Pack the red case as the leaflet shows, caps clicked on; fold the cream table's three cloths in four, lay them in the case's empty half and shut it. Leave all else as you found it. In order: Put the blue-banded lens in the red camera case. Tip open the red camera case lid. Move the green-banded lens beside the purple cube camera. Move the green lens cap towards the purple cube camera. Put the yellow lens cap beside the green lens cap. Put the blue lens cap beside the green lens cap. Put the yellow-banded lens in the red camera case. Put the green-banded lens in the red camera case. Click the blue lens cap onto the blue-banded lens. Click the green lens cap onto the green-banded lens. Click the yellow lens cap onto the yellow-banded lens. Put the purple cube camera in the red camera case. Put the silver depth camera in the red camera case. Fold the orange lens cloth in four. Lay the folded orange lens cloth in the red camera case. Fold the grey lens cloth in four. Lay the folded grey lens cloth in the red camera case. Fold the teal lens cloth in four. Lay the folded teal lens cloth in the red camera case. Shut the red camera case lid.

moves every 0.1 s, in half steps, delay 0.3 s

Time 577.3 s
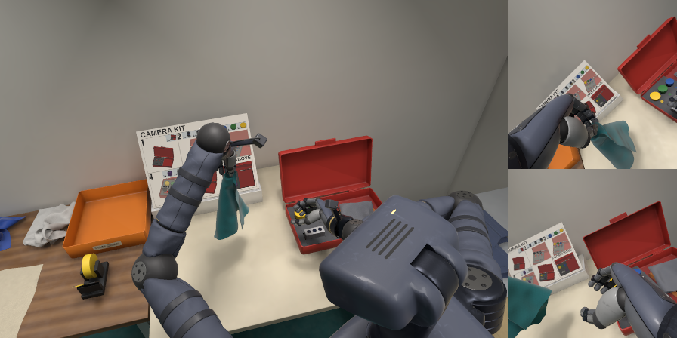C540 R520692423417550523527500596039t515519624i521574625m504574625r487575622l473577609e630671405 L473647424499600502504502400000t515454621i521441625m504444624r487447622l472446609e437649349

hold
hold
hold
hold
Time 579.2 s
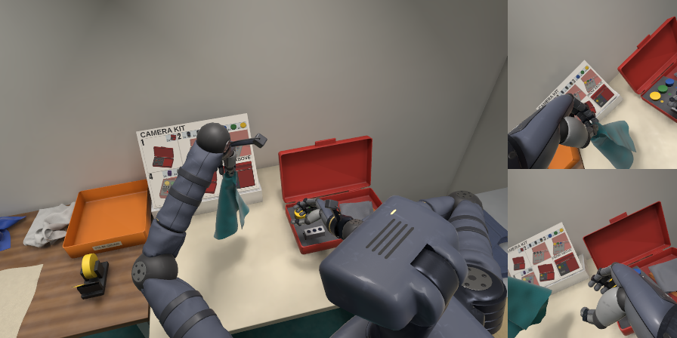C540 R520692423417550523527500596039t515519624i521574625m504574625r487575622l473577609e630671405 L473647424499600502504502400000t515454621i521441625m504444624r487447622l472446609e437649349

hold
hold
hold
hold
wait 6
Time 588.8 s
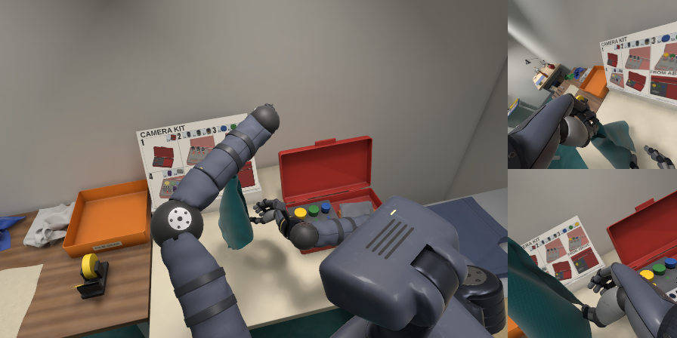C540 R487693427417547529533500594030t515524624i521570625m504569625r487570621l473572609e593691407 L473647424497600500595503470000t516453621i522442626m503445624r487448622l472447609e457611348

hold
hold
hold
hold
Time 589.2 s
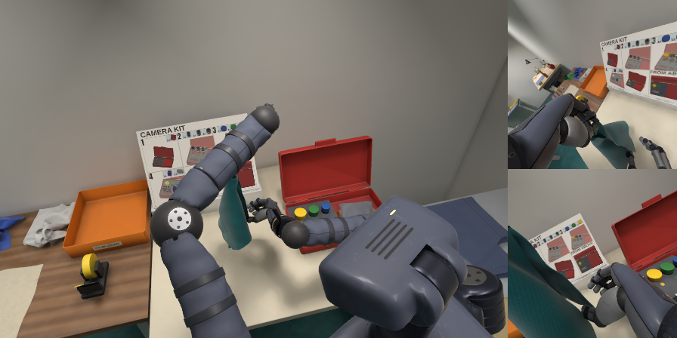C540 R481693429417547529533500594030t515524624i521570625m504569625r487570621l473572609e589691406 L473647424497600500595503470000t516453621i522442626m503445624r487448622l472447609e457611348

hold
hold
hold
hold
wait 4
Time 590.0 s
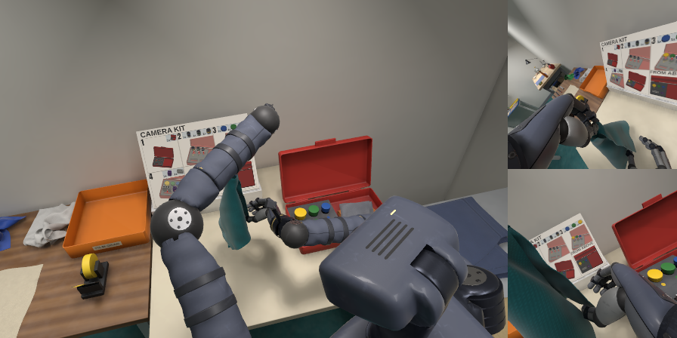C540 R481693429417547529533500594030t515524624i521570625m504569625r487570621l473572609e589691406 L473647424497600500595503470000t516453621i522442626m503445624r487448622l472447609e457611348

hold
R498500496t500504500i500496500m500496500r500496500l500496500
R498500492r500495500l500495500
R499500489m500495500r500495500l500495500
R499500489t500507500i500496500m500495500r500495500l500495500
R497500490t500503500m500495500r500495500l500496500
R498500492t500503500i500496500m500495500r500495500l500496500
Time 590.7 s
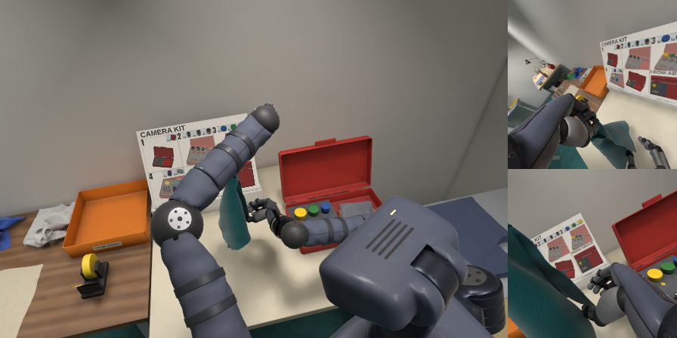C540 R481693428417547529533500594024t515527624i521566625m504566625r487566622l473568609e588692406 L473647424497600500595503470000t516453621i522442626m503445624r487448622l472447609e457611348

R499500494t500503500i500496500m500495500r500495500l500496500
R500500496i500496500m500495500r500495500l500496500
Rt500503500i500496500m500495500r500495500l500496500
Rt500504500i500496500m500495500r500495500l500496500
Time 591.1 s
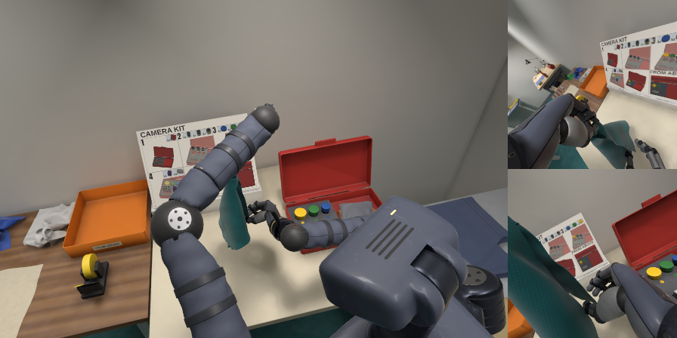C540 R481693426417547529533500594015t515531624i521562625m504560625r487560622l473563609e587692406 L473647424497600500595503470000t516453621i522442626m503445624r487448622l472447609e457611348

Ri500496500m500495500r500495500l500496500
Rt500504500i500496500m500495500r500495500l500496500
Rt500504500i500496500m500495500r500494500l500496500
Rt500504500i500495500m500495500l500496500
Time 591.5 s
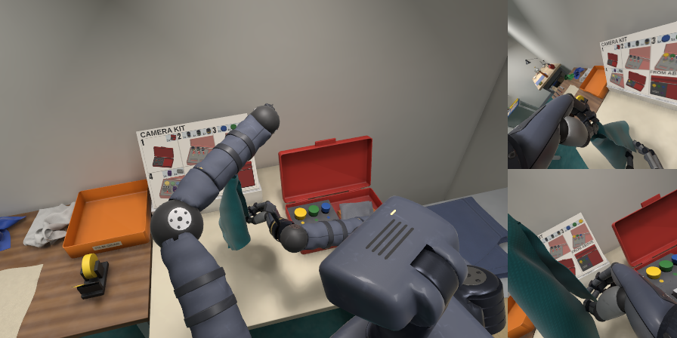C540 R481693426417547529533500594005t515535624i521557625m504554625r487554622l472558609e587692406 L473647424497600500595503470000t516453621i522442626m503445624r487448622l472447609e457611348

Rt500504500i500495500l500495500
Rt499505500i500495499l500495500
Rt500507500i500494499
Rt500506499i500496499m500497499
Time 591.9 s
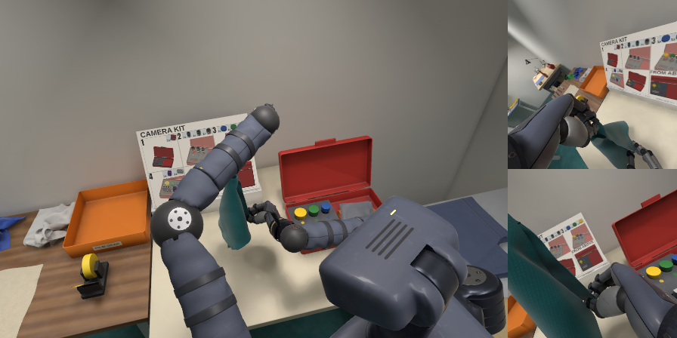C540 R481693426417547529533500594000t515538625i521553626m504549626r487548622l472553609e587692406 L473647424497600500595503470000t516453621i522442626m503445624r487448622l472447609e457611348

Rt501515495i499490497m500494497
Rt503528487i497483493m501491495
Rt504539479i497478489m502488493
Rt504537480i495479490
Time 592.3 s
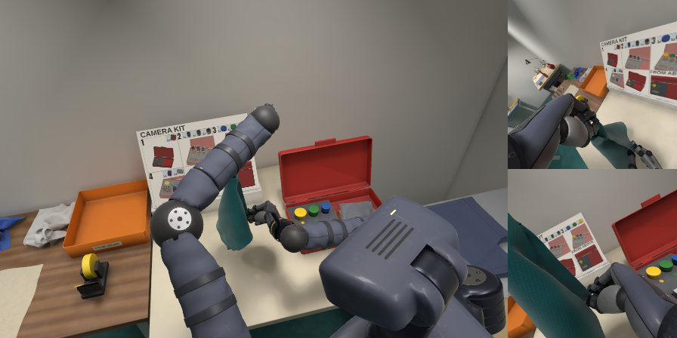C540 R481693426417547529533500594000t515538626i522552626m504549627r487547622l472549609e587692406 L473647424497600500595503470000t516453621i522442626m503445624r487448622l472447609e457611348

hold
Rm503490494
Ri497478489
hold
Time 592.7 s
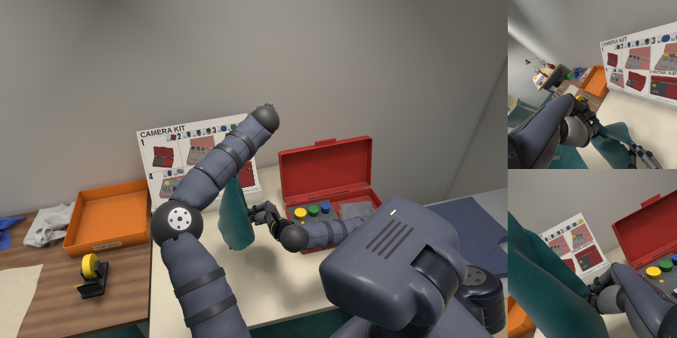C540 R481693426417547529533500594000t514543624i522551626m502547626r487547622l472549609e587692406 L473647424497600500595503470000t515453621i522442626m503445625r487448622l472447609e457611348

hold
hold
hold
hold
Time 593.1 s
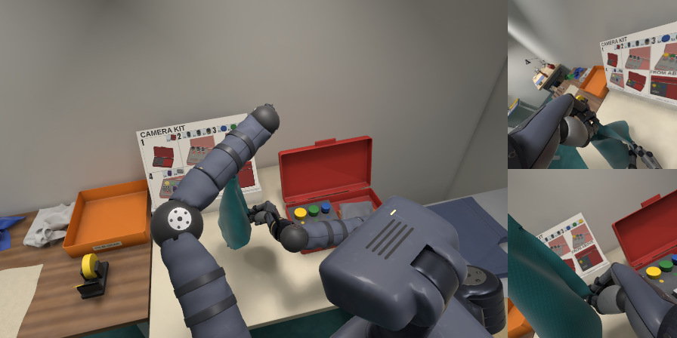C540 R481693426417547529533500594000t513543624i521551626m502547626r487547622l472549609e587692406 L473647424497600500595503470000t515453621i522442626m503445625r487448622l472447609e457611348

hold
hold
hold
hold
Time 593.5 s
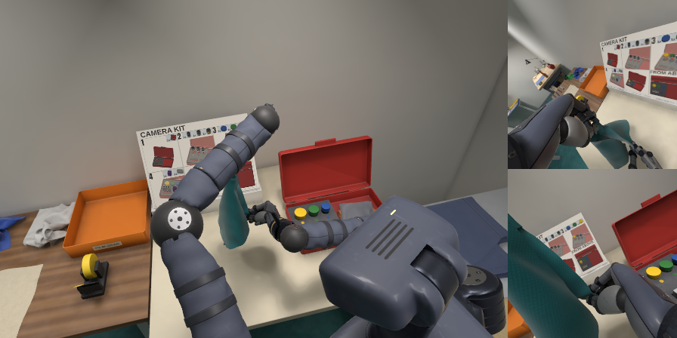C540 R481693426417547529533500594000t513543624i521551626m502547626r487547622l472549609e587692406 L473647424497600500595503470000t515453621i522442626m503445625r487448622l472447609e457611348

hold
hold
hold
hold
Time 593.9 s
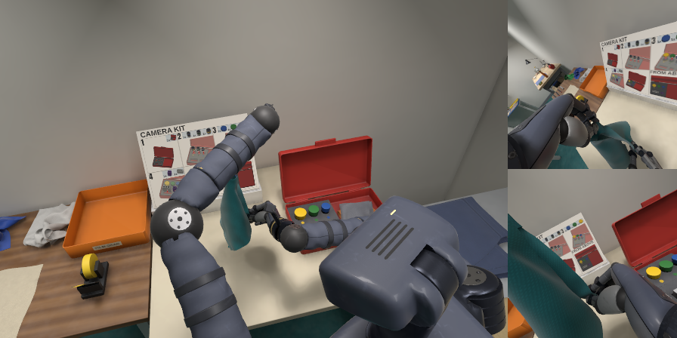C540 R481693426417547529533500594000t513543624i521551626m502547626r487547622l472549609e587692406 L473647424497600500595503470000t515453621i522442626m503445625r487448622l472447609e457611348

hold
hold
hold
hold
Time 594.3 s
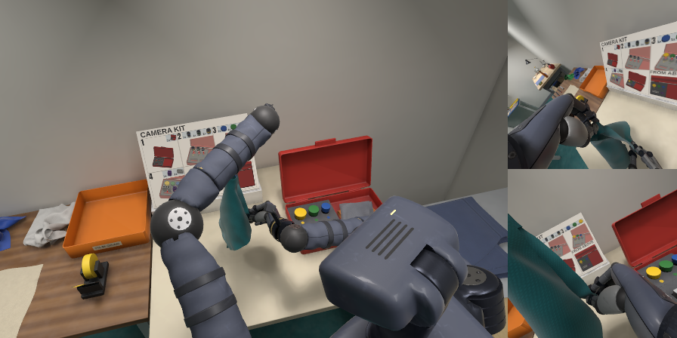C540 R481693426417547529533500594000t513543624i521551626m502547626r487547622l472549609e587692406 L473647424497600500595503470000t515453621i522442626m503445625r487448622l472447609e457611348

hold
hold
hold
hold
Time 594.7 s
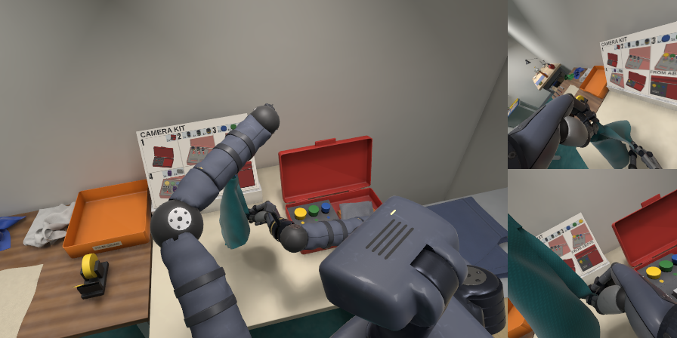C540 R481693426417547529533500594000t513543624i521551626m502547626r487547622l472549609e587692406 L473647424497600500595503470000t515453621i522442626m503445625r487448622l472447609e457611348

hold
hold
hold
hold
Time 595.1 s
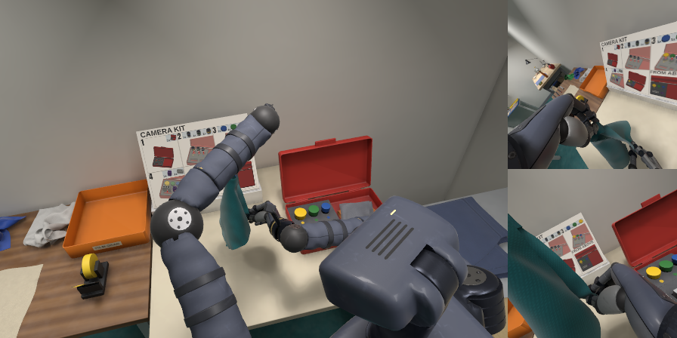C540 R481693426417547529533500594000t513543624i521551626m502547626r487547622l472549609e587692406 L473647424497600500595503470000t515453621i522442626m503445625r487448622l472447609e457611348

hold
hold
hold
hold
hold
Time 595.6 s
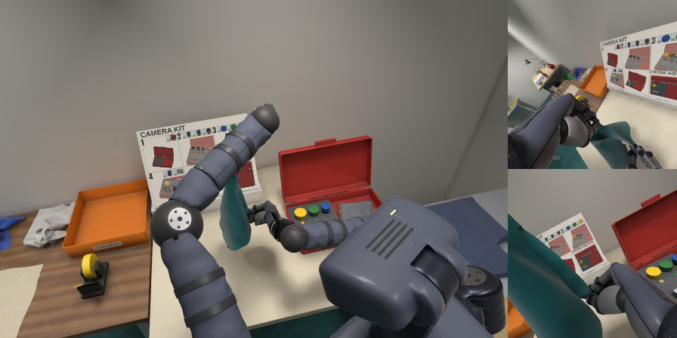C540 R481693426417547529533500594000t513543624i521551626m502547626r487547622l472549609e587692406 L473647424497600500595503470000t515453621i522442626m503445625r487448622l472447609e457611348

hold
hold
hold
hold
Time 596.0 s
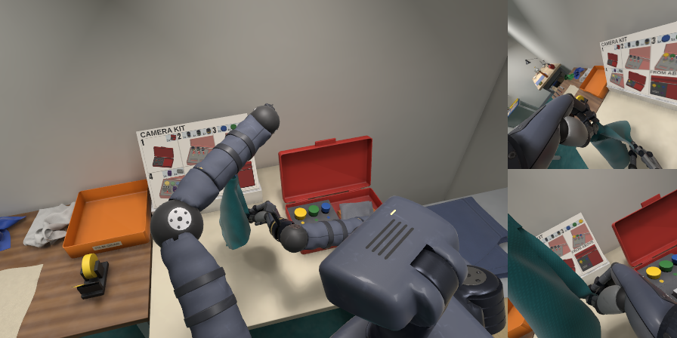C540 R481693426417547529533500594000t513543624i521551626m502547626r487547622l472549609e587692406 L473647424497600500595503470000t515453621i522442626m503445625r487448622l472447609e457611348

R503498496501498497500 L500498496500506500500
R508494494502496495500e506486508 L497498490500514500500
R512490489502494490500 L494496485500520500500
R515488485502494487500 L492496481500526500500e466492471
R516488487503494485500 L491496480500530500500e462492468
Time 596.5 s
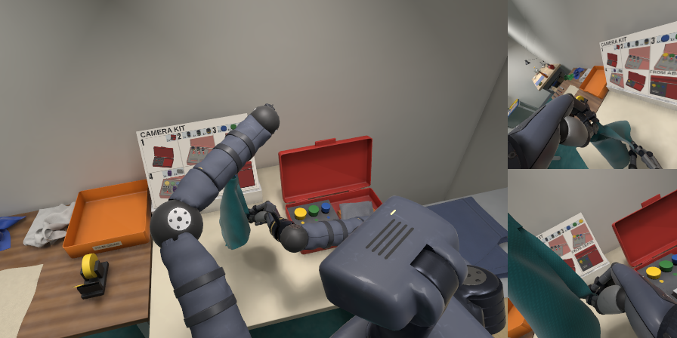C540 R481693425417548528532500595000t513543624i521551626m502547626r487547622l472549609e588691406 L473647424497600500594503466000t515453621i522442626m503445625r487448622l472447609e455611347

R516488487503492485500 L491498480500530500500
R516488487501492486500 L492498481500530500500
R516490487501492486500 L492498481499530498500
R516488487503492485500 L494500480499528498500
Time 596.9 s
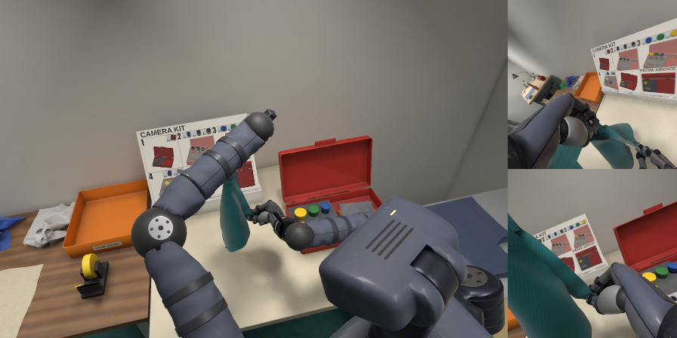C540 R485691422421555526527495596000t513544624i521551626m502547626r487547622l472549609e590687408 L471646420496600501586504449000t515453621i522442626m503445625r487448622l472447609e447610340

R516486487504494486500 L493502479498528501500
R516486487502494487500 L492500481498530501500
R516486487501492486500 L492500481499530498500
R515488485501492486500 L494502480499530498500
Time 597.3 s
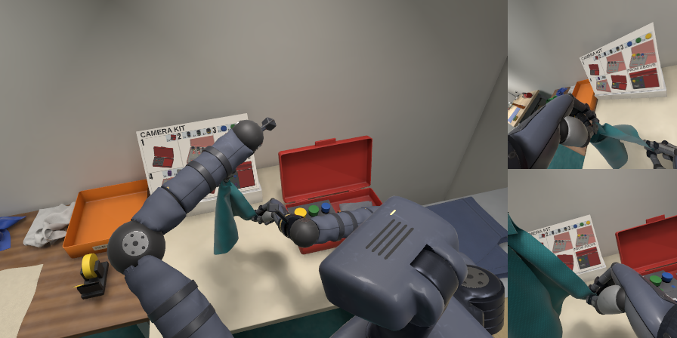C540 R488689419426563522521490597000t513544624i521552626m502547626r487547622l472549609e592683410 L470646416497600501573503431000t515453621i522442626m503445625r487448622l472447609e439612334

R515488485503492485500e504474507 L494504480500530500500e470510469
R513488486503494485500e503470510 L494504480500528500500
R515488485501494486500e501476506 L494504480500528500500
R513488486501492486500 L494504480500530500500
